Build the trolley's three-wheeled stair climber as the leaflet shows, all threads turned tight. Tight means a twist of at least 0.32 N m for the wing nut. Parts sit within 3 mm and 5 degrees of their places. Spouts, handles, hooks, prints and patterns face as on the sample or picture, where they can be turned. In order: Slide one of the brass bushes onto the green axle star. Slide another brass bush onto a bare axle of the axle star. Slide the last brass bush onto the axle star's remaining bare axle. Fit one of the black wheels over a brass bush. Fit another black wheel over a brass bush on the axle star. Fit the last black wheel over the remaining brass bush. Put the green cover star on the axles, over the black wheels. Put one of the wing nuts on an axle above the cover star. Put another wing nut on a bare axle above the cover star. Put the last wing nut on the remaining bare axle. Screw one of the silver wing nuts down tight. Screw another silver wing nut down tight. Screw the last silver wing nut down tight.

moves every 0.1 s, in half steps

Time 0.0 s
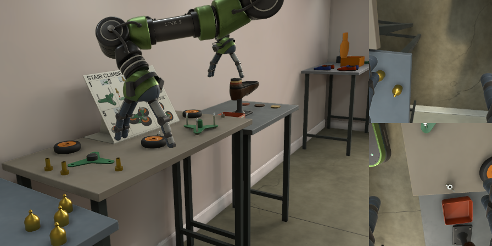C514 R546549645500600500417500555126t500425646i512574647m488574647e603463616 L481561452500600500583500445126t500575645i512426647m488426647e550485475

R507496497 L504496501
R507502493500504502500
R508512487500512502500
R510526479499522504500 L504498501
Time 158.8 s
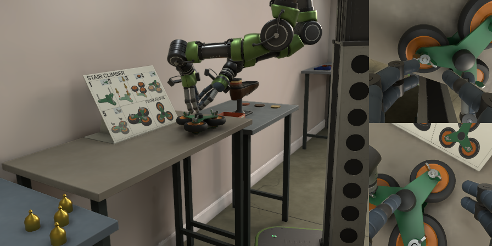C514 R518577627432573498491494599077t500453646i512547646m488547647e635510663 L512575602519598505519491598029t500524646i512478646m488478647e580509558

R510486500512476457500 L515492507505460474500
R508486500512476459500 L517494507505460474500
R511488498512476459500 L517496507505460472500
R509488498512476459500 L517496507505460472500
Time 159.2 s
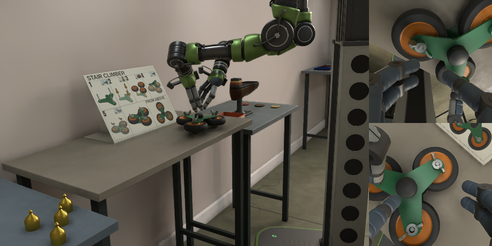C514 R519576626450587495477492597078t500452646i512547646m488547647e627511661 L514574603531594513495488599029t500524646i512478646m488478647e580509557

R509488498510476457500 L517498505505460472500
R509488498510476457500 L517498507505460472500
R509490496510478457500 L519498508505460472500
R507492495510476459500 L517498507505460474500
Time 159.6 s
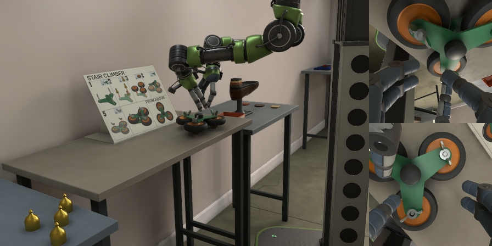C514 R521574626472596495462494592078t500452646i512547646m488547647e615511659 L517574605541588524472488595029t500524646i512478646m488478647e582510556

R507494495510476459500 L517500505505460474500
R507496497510476459500 L517502505505460474500
R505504497509480465500 L517504505505460472500
R504514499506486477500 L517506505505458472500
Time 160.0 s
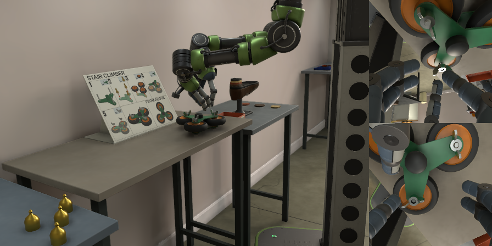C514 R522574625494600498450499587078t500452646i512547646m488547647e601509657 L520574606547581536450491586029t500524646i512478646m488478647e585510555

R504518499 L515508505505460474500
R504514501 L515512505503460474500
L513518505502466478500
L509526504503478484500
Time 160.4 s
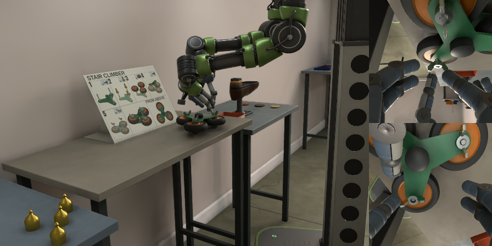C514 R523576625500600500447500585078t500452646i512547646m488547647e598508656 L522575607549573548431498573029t500524646i512478646m488478647e589511554

L506526501501488492500
hold
hold
hold
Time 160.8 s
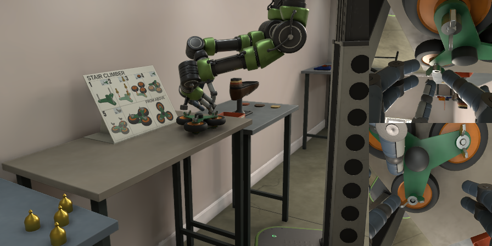C514 R522576625500600500447500585078t500452646i512547646m488547647e598508656 L522579607549570551428501569029t500524646i512478646m488478647e588511554

L502500500
L502500500
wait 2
L504498501
R502500500
L506498501
R502500500
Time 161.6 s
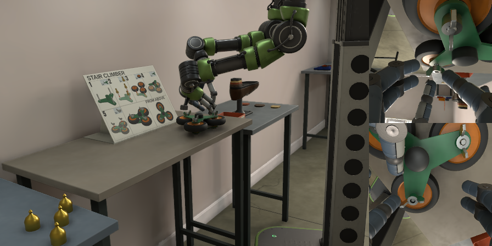C514 R522576625500600500447500585078t500452646i512547646m488547647e598508656 L522579607549571551428501569029t500524646i512478646m488478647e589511554

hold
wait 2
Rt500496501i500503501m500504501
Rt500488502i500511502m500512502
Rt500480501i500519501m500520501 L502498500
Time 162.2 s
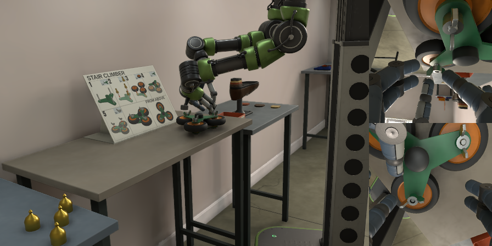C514 R522577625500600500447500585094t500444647i512555648m488555648e598508656 L523579607549571551428501569029t500524646i512478646m488478647e589511554

Rt500480500i500518500m500518500
Rt500485498i500515498m500515498
hold
hold
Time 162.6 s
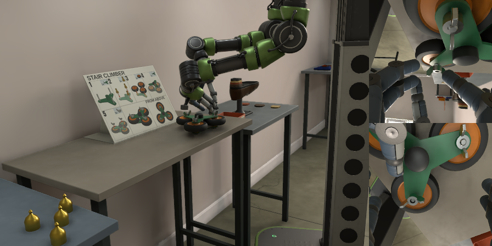C514 R522577625500600500447500585126t500426646i512573646m488573647e598508656 L523579607549571551428501569029t500524646i512478646m488478647e589511554

Ri500502500
Rt500503500i500496500m500497500 Lt500503500i500497500m500497500
Rt500512500i500487500m500488500 Lt500511500i500488500m500489500
Rt500512500m500488500 Lt500519500i500480500m500481500
Rt500511500i500489500m500489500 Lt500521500i500479500m500479500
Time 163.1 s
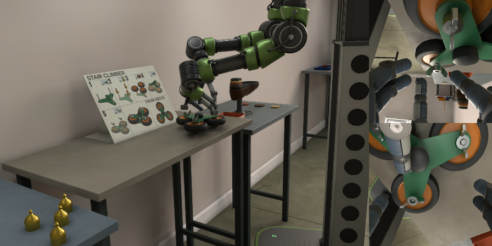C514 R522577625500600500447500585107t500437646i512561647m488561647e598508656 L523579607549571551428501569056t500537646i512464647m488465647e589511554

Rt500511500i500489500m500489500 Li500485500
Rt500511500i500488500m500489500
Rt500511500i500489500m500489500
Rt500511500i500488500m500489500
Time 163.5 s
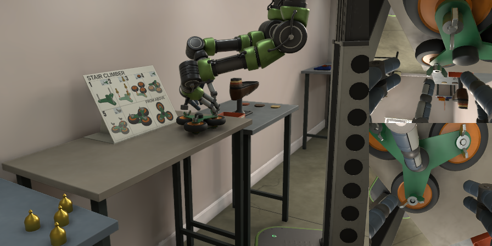C514 R522577625500600500447500585081t500450646i512548647m488549647e598508656 L523579607549571551428501569077t500548646i512453647m488454647e589511554

Rt500511500i500489500m500489500
Rt500502500i500498500m500499500
Rt500513498i500490499m500490499
Rt500501500i500499500m500499500
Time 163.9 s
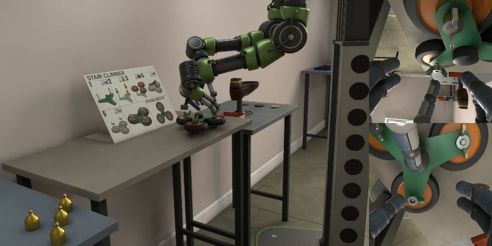C514 R522577625500600500447500585060t500461645i512538646m488539647e598508656 L523579607549571551428501569078t500548646i512453647m488454647e589511554

Rt500514498i500488499m500488499
Rt500499500i500501500m500499500
hold
hold
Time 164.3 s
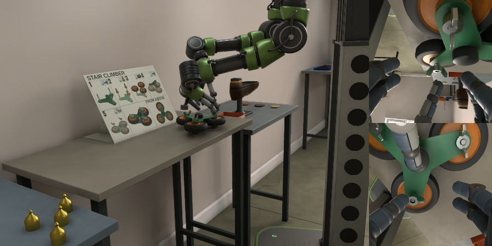C514 R522577625500600500447500585057t500463645i512537646m488536647e598508656 L523579607549571551428501569078t500548646i512453647m488454647e589511554

Rm500502500
hold
L502500500
L504506501
L504512501
L504516501
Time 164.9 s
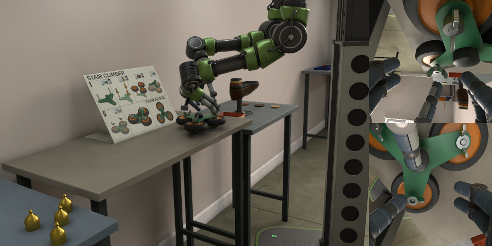C514 R522577625500600500447500585059t500461645i512538646m488538646e598508656 L523580607549571551428501569078t500548646i512453647m488454647e589511554

L504516501
L504514501
L506514501496500499500
L510516500494500497500
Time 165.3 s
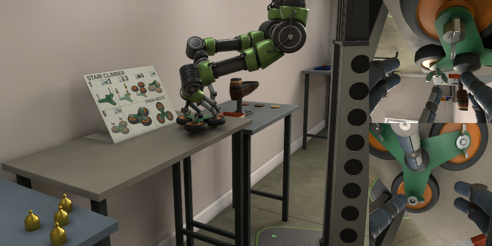C514 R523577625500600500447500585059t500461645i512538646m488538646e598508656 L523581607549570551427500569077t500548646i512453647m488454647e588511554

L512522500491500494500
L514530501487500492500
L516536501485500491500
hold
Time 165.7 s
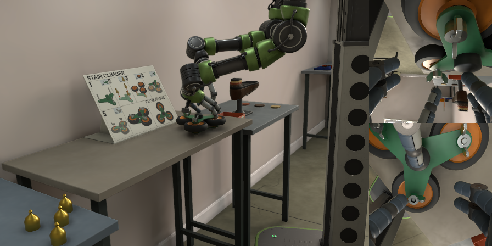C514 R523576625500600500447500585059t500461645i512538646m488538646e597508656 L523581607548571551427501568078t500549645i512453647m488454647e588511554

L516536499486502489500
R498500502500500498500 Lt500499501
hold
hold
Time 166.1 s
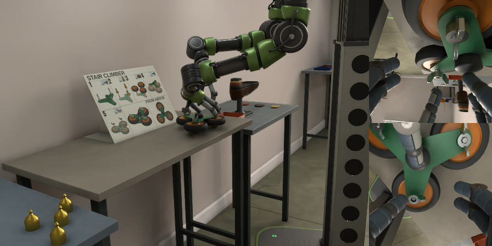C514 R523576625500600500447500585059t500461645i512538646m488538646e597508656 L524582607548571551427500569079t500550644i512453647m488454647e588511554

Lt500498502
hold
Lt500497502
R493500503
Lt500497503
Lt500496503
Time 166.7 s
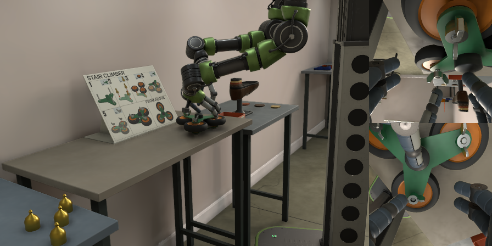C514 R523576625500600500447500585059t500461645i512538646m488538646e597508656 L523582607548571551427499569079t500549645i512453647m488454647e588511554

hold
L516536501
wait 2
R495514507 L514536501
R490528512 L512534500484500487500
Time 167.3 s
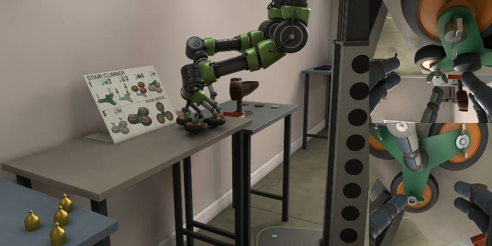C514 R522577626500600500447500585059t500461645i512538646m488538646e596508656 L523582607547571552427499568078t500549646i512453647m488454647e588511554

R486536522
R486534530
R496524542 Lt500497501
R511514549 Lt500497501
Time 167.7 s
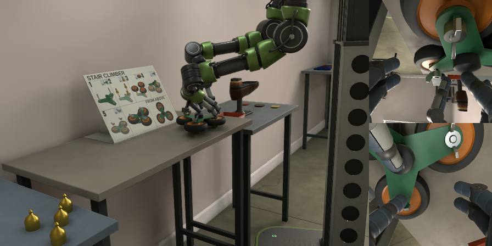C514 R521582631500600500447500585059t500461645i512538646m488538646e594507657 L523582607547571552427499568077t500548646i512453647m488454647e588511554

R531506540
R548504525
R557504500
R553502477
